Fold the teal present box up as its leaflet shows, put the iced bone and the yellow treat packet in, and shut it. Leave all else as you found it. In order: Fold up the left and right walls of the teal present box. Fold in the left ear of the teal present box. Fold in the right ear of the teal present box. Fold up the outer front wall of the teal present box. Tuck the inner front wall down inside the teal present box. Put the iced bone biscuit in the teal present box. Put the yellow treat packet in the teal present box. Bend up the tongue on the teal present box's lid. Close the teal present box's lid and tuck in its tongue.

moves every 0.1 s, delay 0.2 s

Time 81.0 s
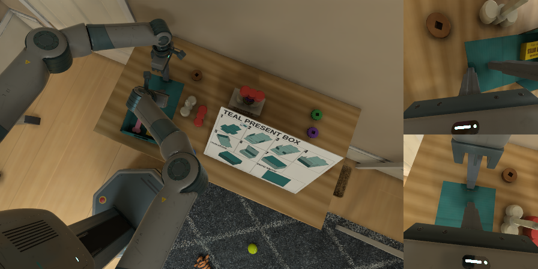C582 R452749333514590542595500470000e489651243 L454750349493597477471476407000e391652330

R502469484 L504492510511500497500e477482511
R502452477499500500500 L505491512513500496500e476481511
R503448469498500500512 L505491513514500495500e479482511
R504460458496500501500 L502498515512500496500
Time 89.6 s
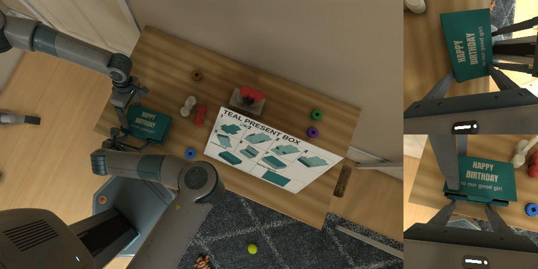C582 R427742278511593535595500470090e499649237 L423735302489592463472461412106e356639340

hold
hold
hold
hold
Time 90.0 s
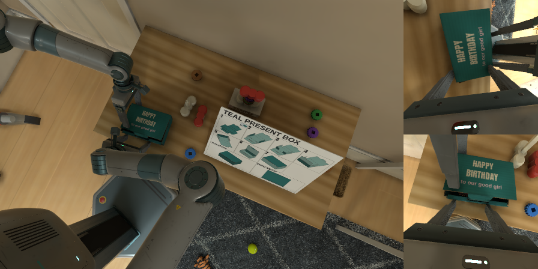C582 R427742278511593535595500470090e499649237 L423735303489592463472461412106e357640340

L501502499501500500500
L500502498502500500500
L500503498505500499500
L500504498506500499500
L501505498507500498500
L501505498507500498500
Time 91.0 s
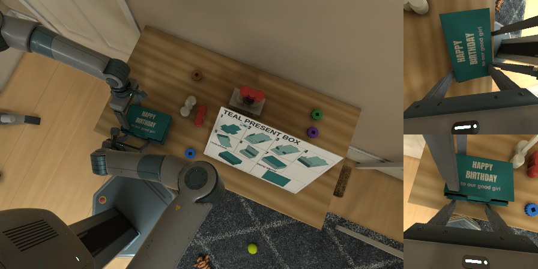C582 R427742278511593536595500470090e499649237 L423735303491596472471471409106e356638340

hold
hold
R501501500
hold
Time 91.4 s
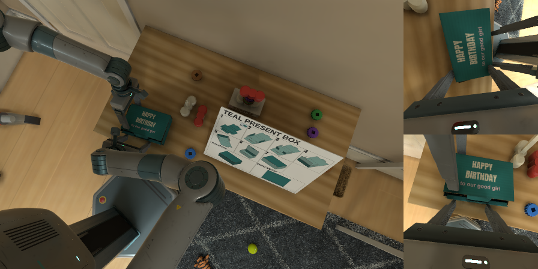C582 R427742278511593535595500470090e499649237 L423735303490595469471468410106e356639340

L502500500496500501500
L502499500492500502500
hold
hold
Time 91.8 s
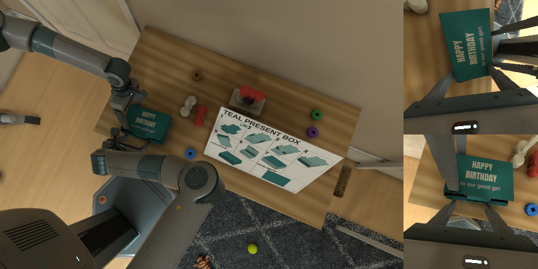C582 R427742278511593536595500470090e499649237 L423735303490594469471467410106e356639340

hold
hold
L500503497501500500500
L500503496502500499500
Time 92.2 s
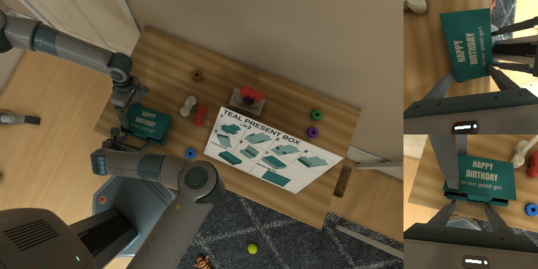C582 R427742278511593536595500470090e499649237 L423735303489592463472462412106e356640340

L500504496504500499500
L501504497504500499500
L501503498503500499500
hold
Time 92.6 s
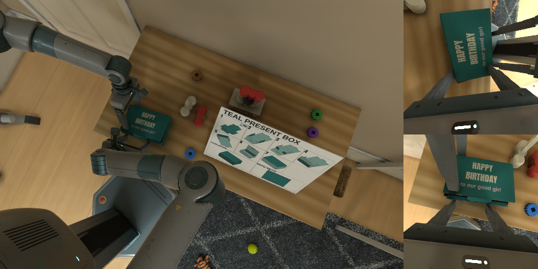C582 R427742278511593536595500470090e499649237 L423735302490594466472465411106e356639340

hold
hold
L501502501
hold
L502502502
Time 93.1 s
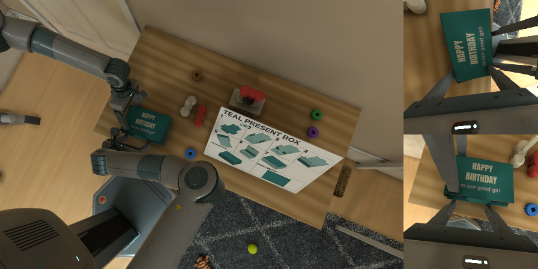C582 R427742278511593535595500470090e499649237 L422735302491594469471467410106e356639340

hold
hold
hold
hold
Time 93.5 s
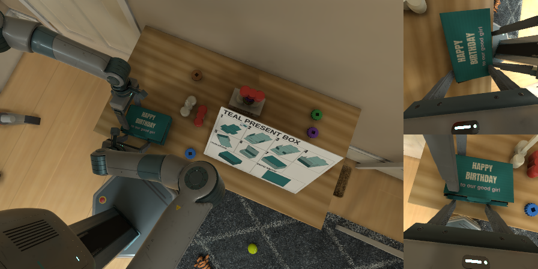C582 R427742278511593536595500470090e499649237 L423736302491594468471467410106e356639340

L501501500501500500500
hold
L501502500502500500500
L501503499504500499500
L501504498505500498500
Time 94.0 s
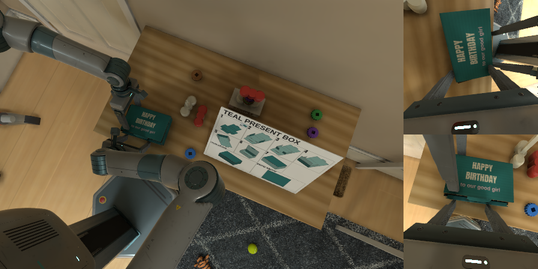C582 R427742278511593536595500470090e499649237 L423736302491595469471468410106e356639340

L501504498506500498500
L501504498506500498500
L501505498507500498500
L501505498508500498500
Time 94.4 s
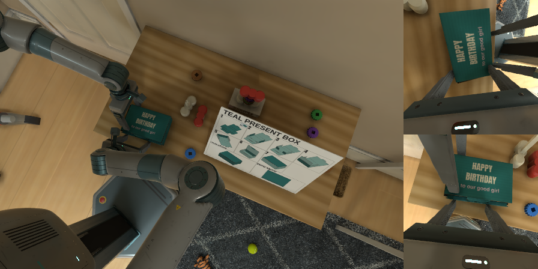C582 R427742278511593536595500470090e499649237 L422736302493596475471474408106e355639340

L501506498508500498500
L501505498507500498500
L501505499506500498500
R501501500 L501501500500500500500
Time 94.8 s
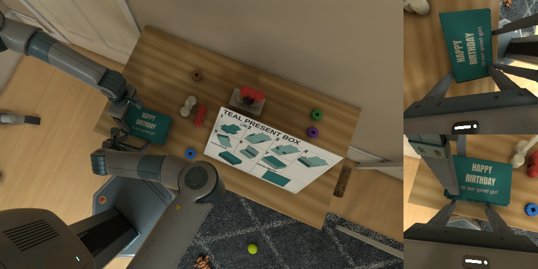C582 R427742278511593536595500470090e499649237 L422737301495598483470483406106e355639340

hold
hold
L502502501500500500500
hold
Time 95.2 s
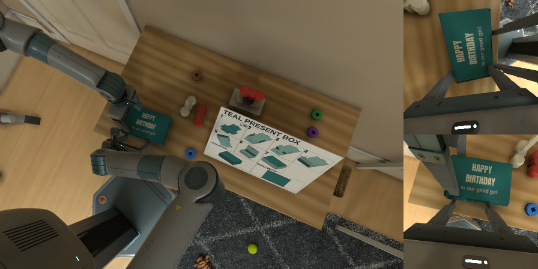C582 R427742278511593536595500470090e499649237 L422737301495599485470484406106e355639340

L502501500
R502501500500500500471 L502501500501500500508
R509502492 L498498503
R519502480500500500460 L492494507
R536502472500500501469 L478492512
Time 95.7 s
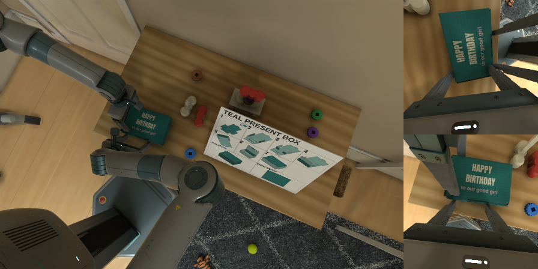C582 R427742278512593536595500470090e499649237 L422737301495599485470484406107e355639340

R552502471500500501460 L463495514500500500492
R564502476 L460505508506501499500
R570502482 L468516498515501496473
R561501502 L484517491516501496500
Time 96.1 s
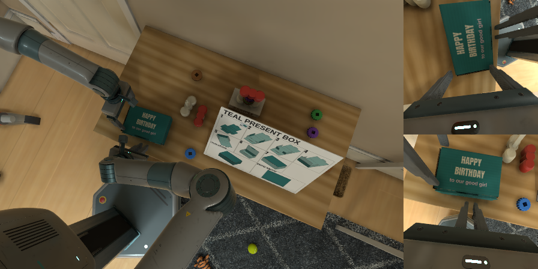C582 R436742270511593536595500470000e508647231 L416735305496599485470485406112e348637340

R546501526 L498511491511500497500
R528501544 L508504495
R514502550 L512503497
R504501540 L513502496
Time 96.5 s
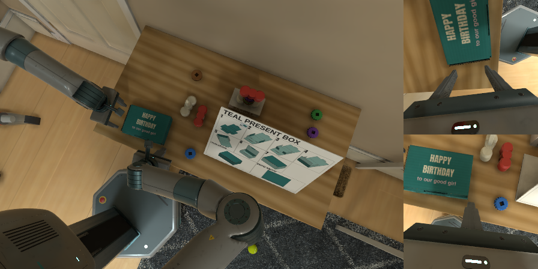C582 R457742269511593536595501470000e522642218 L408739303500600500469500405085e341640339

R499501525 L514501495
L512500496
hold
L505501499
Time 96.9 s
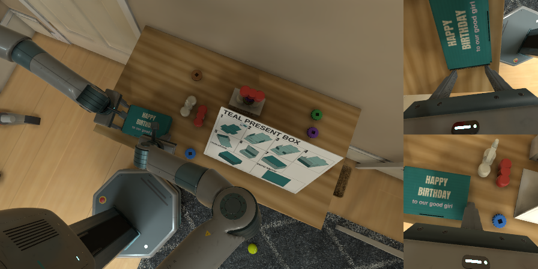C582 R459742283511593535595500470000e519639222 L412740302500600501469501405085e346641339

hold
R499501501
hold
hold
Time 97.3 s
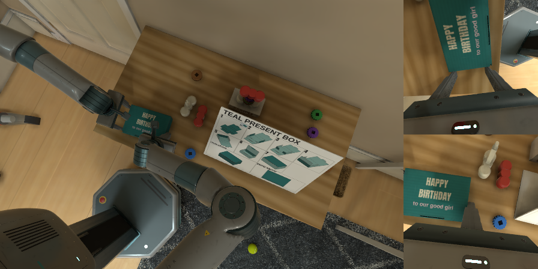C582 R459742284511593535595500470000e519639222 L413739302500600501470501405085e348641339

R511495489499500500500 L484495505500501500503e470490498
R519487478498500501511 L468487510500501500511
R520475471495501501500 L460470513
R511465473494500502531e510460493 L465456510500500500510
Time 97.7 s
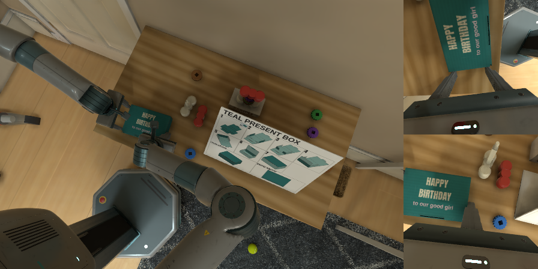C582 R460742283511593535595500470000e519639222 L412739302500600501469501405088e347640339

R502458477492500503500 L473445508
R498456479491500503526 L478445507
R497456480491500503500 L486460504
R497458481491500503526
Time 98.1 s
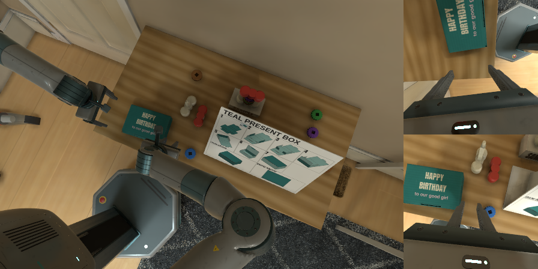C582 R464731274509595530595500470037e525628217 L400726306501600502469502405106e329632337

R498471486
R500485493
R501496497
L502501501
